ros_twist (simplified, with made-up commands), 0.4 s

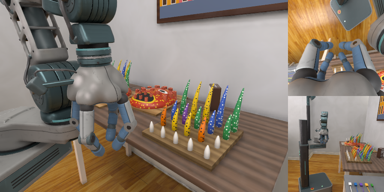R 36 -314 1002, 0 0 -100, 99 12 0, 31, tips 0 -25 157, 25 0 158, 0 25 158, -25 0 158. Base. Camera -227 -505 1203, 89 34 -32, 35 -94 -3

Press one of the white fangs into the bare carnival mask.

twist: {linear: {x: 0.000, y: 0.000, z: 0.000}, angular: {x: 0.00, y: 0.00, z: 0.00}}
gripper: {position: 0.031}
thumb: {thumb_x: 0.000, thumb_y: 0.000, thumb_z: 0.000}
index: {index_x: 0.000, index_y: 0.000, index_z: 0.000}
middle: {middle_x: 0.000, middle_y: 0.000, middle_z: 0.000}
ring: {ring_x: 0.000, ring_y: 0.000, ring_z: 0.000}
cmd_vel: {linear: {x: 0.300, y: 0.000}, angular: {z: -0.003}}
